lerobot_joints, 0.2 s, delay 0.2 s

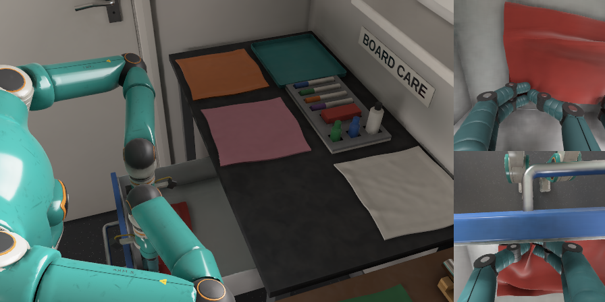R joints 99 48 -85 130 73 -81 15, 320 -64 702, -6 1 -100, -1 100 1, 0, tips 0 -7 141, 12 9 143, -12 11 145. L joints 93 51 -79 129 -107 85 10, 333 82 701, -6 0 -100, 0 -100 -1, 0, tips 0 5 140, 12 -7 142, -12 -8 143. Torso joints 357. Base. Camera 323 -682 1622, 21 70 -68, 95 -30 -1
{"right_j1.pos": 98.6, "right_j2.pos": 47.9, "right_j3.pos": -84.8, "right_j4.pos": 129.8, "right_j5.pos": 73.3, "right_j6.pos": -80.9, "right_j7.pos": 14.6, "right_grip.pos": 0, "right_thumb_x.pos": 0.0, "right_thumb_y.pos": -7.3, "right_thumb_z.pos": 140.5, "right_index_x.pos": 11.5, "right_index_y.pos": 8.6, "right_index_z.pos": 143.3, "right_middle_x.pos": -11.5, "right_middle_y.pos": 11.4, "right_middle_z.pos": 144.5, "left_j1.pos": 93.3, "left_j2.pos": 50.7, "left_j3.pos": -79.2, "left_j4.pos": 129.1, "left_j5.pos": -107.1, "left_j6.pos": 84.9, "left_j7.pos": 10.1, "left_grip.pos": 0, "left_thumb_x.pos": 0.0, "left_thumb_y.pos": 5.4, "left_thumb_z.pos": 139.8, "left_index_x.pos": 11.5, "left_index_y.pos": -6.8, "left_index_z.pos": 142.4, "left_middle_x.pos": -11.5, "left_middle_y.pos": -7.5, "left_middle_z.pos": 142.7, "t1.pos": 356.6, "forward.pos": 0.0, "left.pos": 0.0, "turn_left.pos": 0.0}

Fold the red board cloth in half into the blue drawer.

{"right_j1.pos": 98.7, "right_j2.pos": 47.4, "right_j3.pos": -84.7, "right_j4.pos": 129.4, "right_j5.pos": 73.4, "right_j6.pos": -81.0, "right_j7.pos": 14.8, "right_grip.pos": 2, "right_thumb_x.pos": 0.0, "right_thumb_y.pos": -9.7, "right_thumb_z.pos": 143.1, "right_index_x.pos": 11.5, "right_index_y.pos": 10.1, "right_index_z.pos": 144.4, "right_middle_x.pos": -11.5, "right_middle_y.pos": 9.8, "right_middle_z.pos": 144.5, "left_j1.pos": 93.5, "left_j2.pos": 50.1, "left_j3.pos": -79.2, "left_j4.pos": 128.7, "left_j5.pos": -107.0, "left_j6.pos": 85.0, "left_j7.pos": 10.3, "left_grip.pos": 9, "left_thumb_x.pos": 0.0, "left_thumb_y.pos": 15.0, "left_thumb_z.pos": 144.8, "left_index_x.pos": 11.5, "left_index_y.pos": -13.8, "left_index_z.pos": 145.9, "left_middle_x.pos": -11.5, "left_middle_y.pos": -14.6, "left_middle_z.pos": 146.2, "t1.pos": 356.6, "forward.pos": 0.3, "left.pos": 0.0, "turn_left.pos": 0.0}
